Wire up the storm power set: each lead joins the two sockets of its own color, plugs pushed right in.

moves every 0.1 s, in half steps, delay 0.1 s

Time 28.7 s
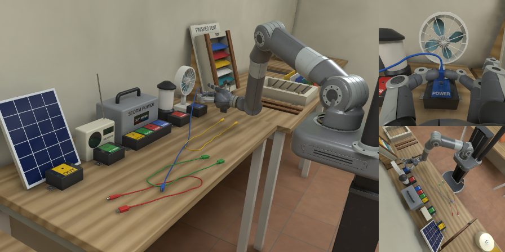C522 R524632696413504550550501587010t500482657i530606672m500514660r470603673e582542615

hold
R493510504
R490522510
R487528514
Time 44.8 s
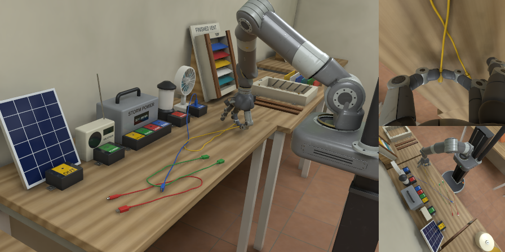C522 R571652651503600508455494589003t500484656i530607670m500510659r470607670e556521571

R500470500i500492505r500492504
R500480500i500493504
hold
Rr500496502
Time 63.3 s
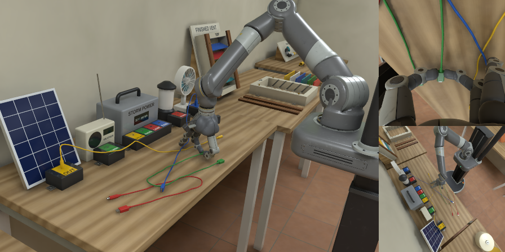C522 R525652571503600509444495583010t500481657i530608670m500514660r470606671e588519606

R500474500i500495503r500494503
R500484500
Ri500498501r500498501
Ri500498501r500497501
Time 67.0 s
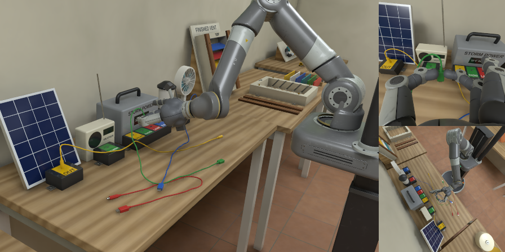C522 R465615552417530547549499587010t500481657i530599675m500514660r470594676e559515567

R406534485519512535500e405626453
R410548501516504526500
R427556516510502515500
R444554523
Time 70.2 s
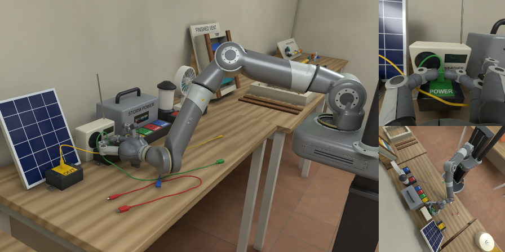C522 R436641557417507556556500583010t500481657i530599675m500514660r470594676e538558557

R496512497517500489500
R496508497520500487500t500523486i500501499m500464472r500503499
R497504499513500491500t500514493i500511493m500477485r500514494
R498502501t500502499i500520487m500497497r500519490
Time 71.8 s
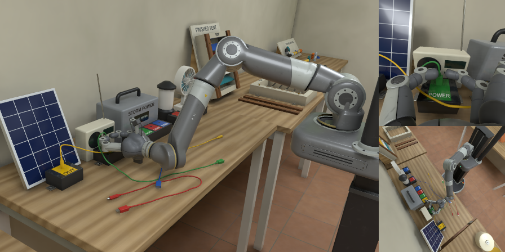C522 R437637557414504550550497586012t500481658i530625657m500516660r470622660e539553559

Rt500503500m500495500
Rt500504500m500495500
Rt500504500m500495500
Rt500505500m500495500
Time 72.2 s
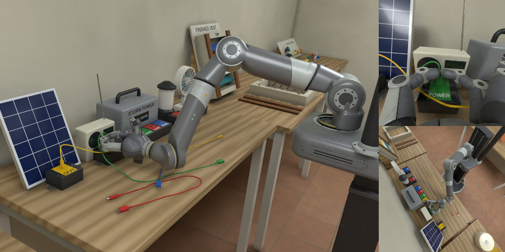C522 R437637557414504550550497586003t500484658i530625657m500511660r470621660e539553559

Rt500505500m500495500
Rt500505499m500495500
Rt500503498i500499501m500495497
R501504502t500513491i500496503m500479486r500501499
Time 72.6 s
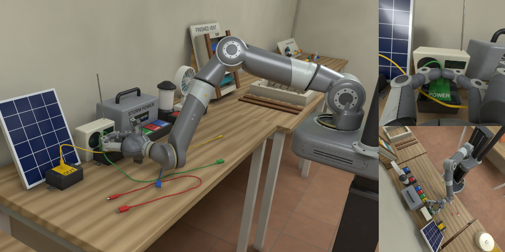C522 R437637557414504550550497586000t500487659i530625657m500508661r470621660e539553559

R499510503t500522483i500493506m500467472r500497502
R501514502t500525480i500492507m500463466r500493505
R503518501t500525480i500492506r500493506
R503522501t500525480i500492506m500463466r500495503
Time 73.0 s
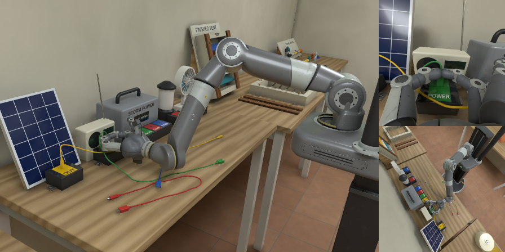C522 R436637557414503550550497586000t500488659i530617664m500508661r470611668e539554559

R503524501i500492506r500498501
R505526502i500492505r500497502
Ri500492505m500462466r500493504
hold
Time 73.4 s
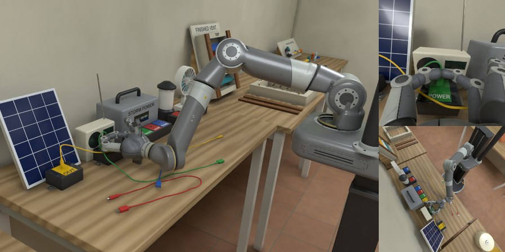C522 R436637557414502550550497586000t500488659i530608670m500508661r470609669e539555559

Rt500525480i500494503r500496502
Rt500526480i500494503m500462465r500496502
R504520503t500524481i500497501m500465468r500499501
R501508502t500512490i500509495m500480483r500508495
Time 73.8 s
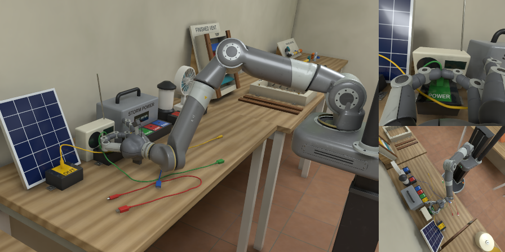C522 R436637557414503550550497586000t500488659i530601674m500507661r470602673e539554559

R501500502t500497497i500518488m500503495r500519487
Rt500490499i500519487m500513498r500519486
R502500499503500496500t500488499i500514489m500515499
R502498499509500495500t500488501i500510492m500513502r500508493
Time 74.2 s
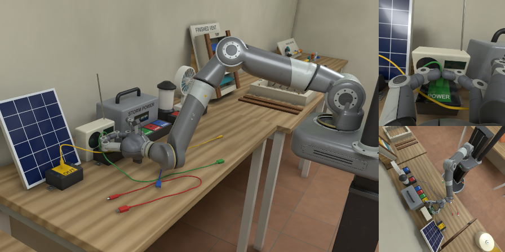C522 R436637557414505551550496586012t500481657i530619661m500516659r470620661e539553559

R510496493511500494500m500505501
R531494481t500499501i500503498
R556490468499502494500t500501500
R573486459492504484500t500502500e514452506
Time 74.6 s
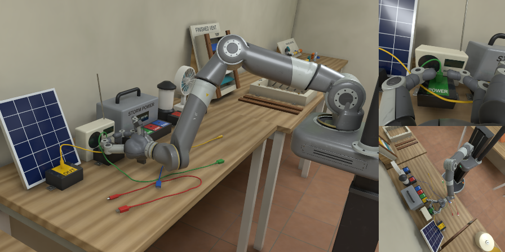C522 R441637554414505551550490586023t500475658i530625656m500521660r470624657e539551558

R576480455481512474500t500498500m500503500
R568474457473522462500
R556470461467528454500
R545466465463532452500t500498500e537428510
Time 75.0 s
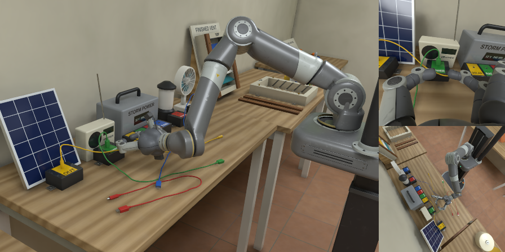C522 R457633545424532557557491582026t500475658i530623658m500523660r470624657e544537558

R533460469459536454500e532446517
R523456472456536456500e526462518
R521458471453536459500e519476519
R522464470451538463500e511492517
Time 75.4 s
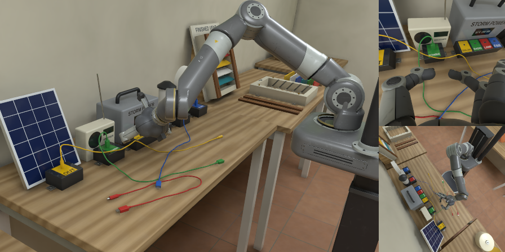C522 R465624538460574555576493565028t500474658i530623658m500524660r470624657e552523562

R524470469450540466500e505502518
R527480465449540468500e501510522
R530488463447542474500e502514529
R533494460448544478500e505514536
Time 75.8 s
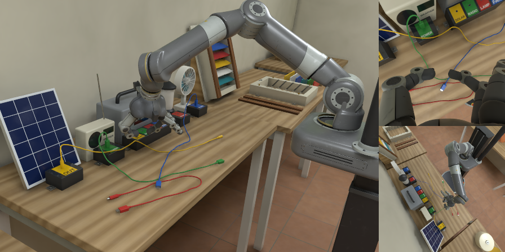C522 R471620531489594534589494546028t500473658i530623658m500524660r470624657e552524565

R538502457450546483500e510514544
R544518454453550489500
R547540452462550493500
R544564454478546498500
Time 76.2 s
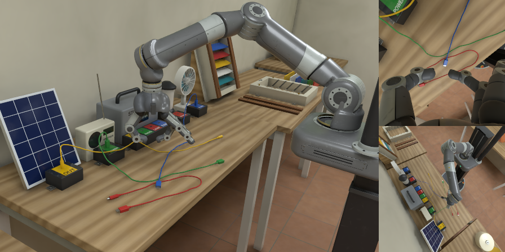C522 R482624519505600497599495509028t500473658i530623658m500524660r470624657e555526576

R535578459491538500500
R525578471497522499500
R517568482499510498500
R511554487e485528501
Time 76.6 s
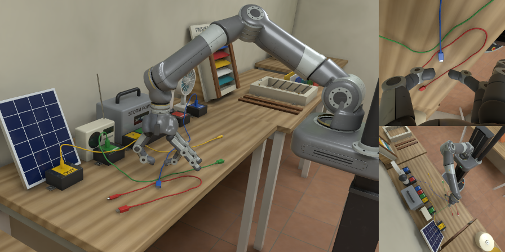C522 R488639512505600493599495491028t500473658i530623658m500524660r470624657e554528575

R507536492
R504516495
hold
hold
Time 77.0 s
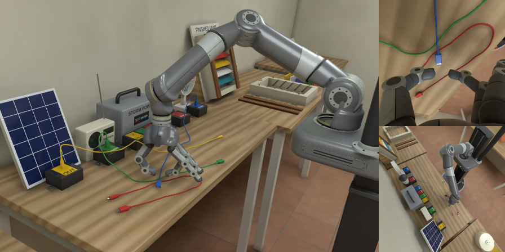C522 R489646511505600493599494490028t500473658i530623658m500524660r470624657e551532575

hold
R497518511498488501500t500499500m500501500
R494536519498478501500
R494548519500480500500
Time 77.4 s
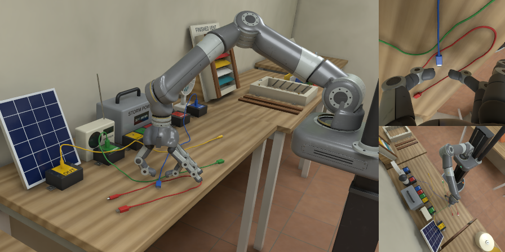C522 R489648512505600492600495496028t500473657i530623658m500524660r470624657e551534576

R496548514500486500500
R498538505500492500500
R499526503
R501514502
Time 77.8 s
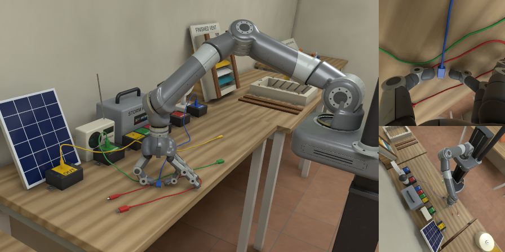C522 R487657514506600493600495505028t500474656i530623658m500525660r470624657e549541577

Rt500499502
Rt500503502m500495500
hold
Rt500498502
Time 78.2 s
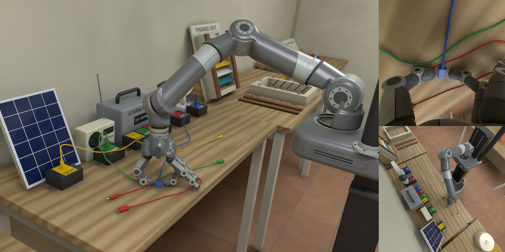C522 R487657514505600493600496505024t500475656i530623658m500522660r470624657e549541577

Rm500495500
Rm500495500
hold
Rm500495500
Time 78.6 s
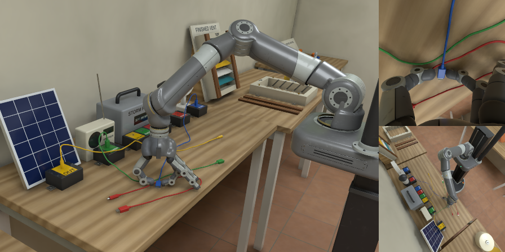C522 R487657514505600493600496505020t500474655i530623658m500518660r470624657e549541577

Rm500495500
Rm500495500
Rt500500502m500499500
Rt500506500i500499500m500491495r500498502
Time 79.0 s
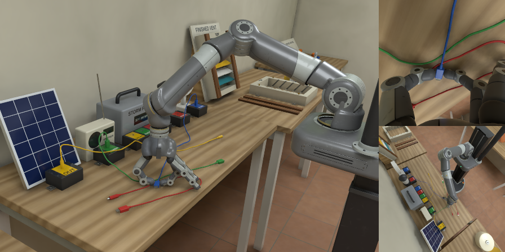C522 R487657514505600493600496505016t500474655i530623658m500513660r470624657e549541577

Rt500516495i500497503m500478485r500495505
Rt500524489i500494505m500467474r500493506
Rt500525487i500493505m500466473r500492506
R505504502i500492506r500492506
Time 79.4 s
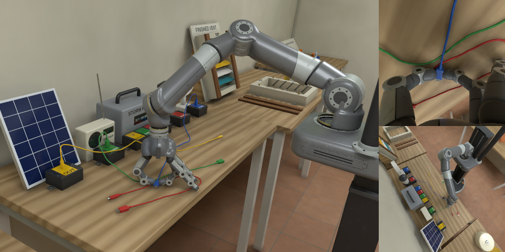C522 R487658514505600493600496505010t500478655i530617664m500510658r470618663e549541577

R504498500t500524488i500492506r500492506
R503490501i500492505m500465472r500492505
R503484501t500524486i500493505r500492505
R502480499t500525483r500492505
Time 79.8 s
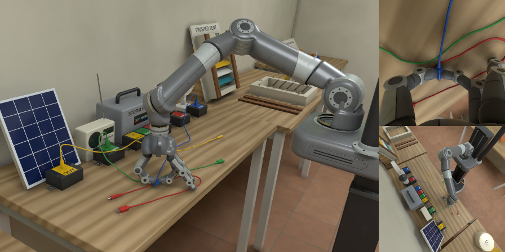C522 R488656514505600493600495505007t500478658i530608670m500508658r470609669e549540577

Ri500495503r500492505
Ri500500499r500492505
hold
Ri500499500
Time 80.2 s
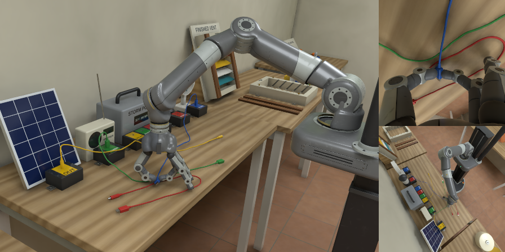C522 R488654514506600493600495505007t500478659i530605671m500508658r470600675e550539577

R497496504500502500500i500494503
R485484515500506500500i500492504
R470478525500516500500
R464484530500536500500i500495502e504496503
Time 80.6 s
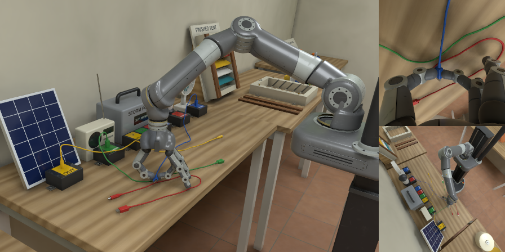C522 R485651516505600493600495502007t500478659i530600674m500508658r470599675e550538577

R466496530500554500500i500496502e502494499
R469500528501564502500e502486492
R471498522501566502500
R475498520500564500500
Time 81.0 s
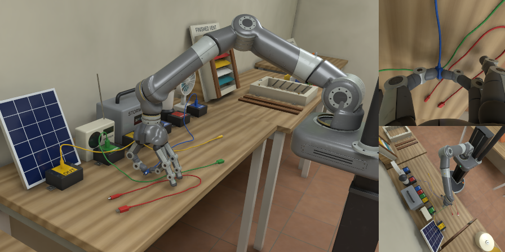C522 R477650523501600491589495455007t500478659i530595676m500508658r470598675e551536576

R477500521500564500500e500490491
R476500522501564502500e501500502
R474500523501564502500e499500498
R469502528500564500500e496508500
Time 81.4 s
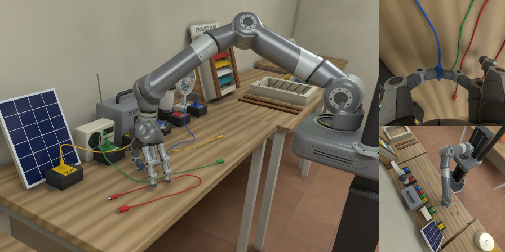C522 R472650528497600492557495418007t500478659i530595676m500508658r470598675e550535575

R465506528500558500500e494514501
R466522530500538500500e488526499
R470532525501518502500
R483536516
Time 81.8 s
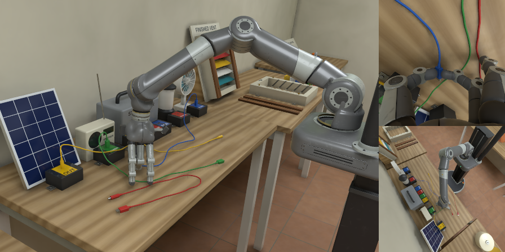C522 R464654534495600493529495405007t500478659i530597675m500508658r470598675e548540575

R494528506500502500500t500517490m500476484
R498522501t500504498m500493497
Rt500499500m500501500
Rt500497500m500502500
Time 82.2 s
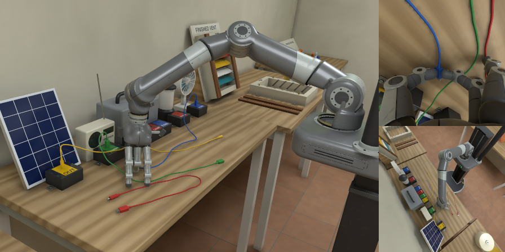C522 R464656535496600491529493405008t500477659i530601673m500509658r470598675e547543575

Rt500496500m500503500
Rt500495500i500497501m500507501r500503498
Rt500490501i500509495m500516502r500514491
Rt500493500i500516490m500516502r500518488
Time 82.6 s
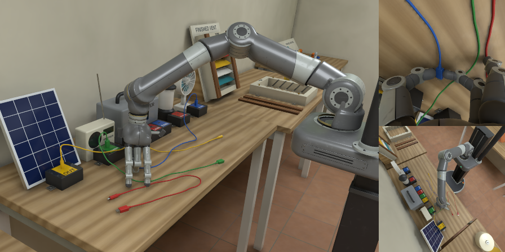C522 R463657535497599490529491405020t500473658i530603672m500516659r470602673e547544576

Rt500499500i500516490m500510501r500520486
Ri500520484m500503500r500514490
Rt500502501i500517485r500509493
Ri500507493
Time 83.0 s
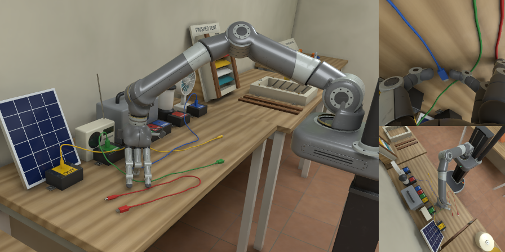C522 R463658535495600493528495404031t500471657i530626656m500526660r470623659e547543575

Rt500502502i500499501r500502498
Rr500503497
Ri500500499
R502502495t500500501i500500499m500499500r500503497
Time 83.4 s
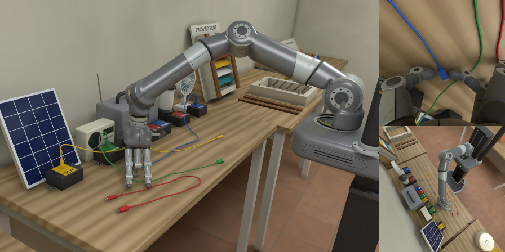C522 R463657535495600494528495404030t500473658i530624657m500526660r470622660e547542574

R502488495t500503499i500498501m500494498r500501499
R500472496t500507497i500497503m500487495r500498502
R495456498500496500500t500501500i500501499m500500501r500499501e508492511
R489452497t500499501i500504497m500504502r500505496e508500514
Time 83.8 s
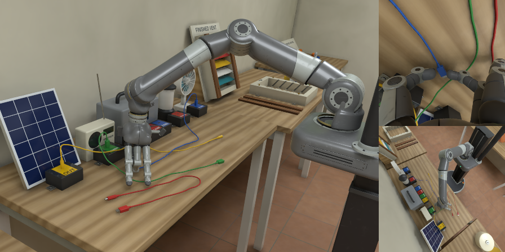C522 R463652534495600493529495405018t500477656i530619662m500517657r470620662e548540575

R486460496500496500500i500506495
R486472494
R491484496
hold
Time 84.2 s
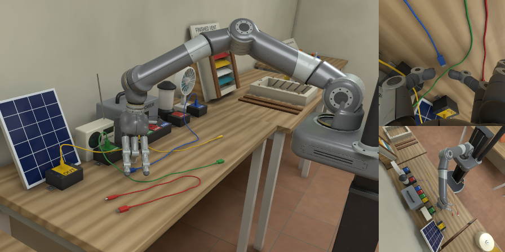C522 R460645533495600493531495405027t500474658i530624658m500524660r470623659e548540575

Rt500499500
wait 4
R500502500
hold
hold
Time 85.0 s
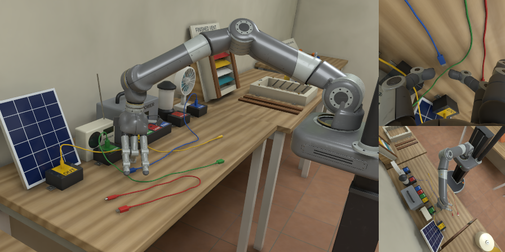C522 R460646533495600493531495405028t500473658i530624658m500524660r470623659e548540575

hold
R506510503500480500500
R513522507500458500500
R515526508500446500500
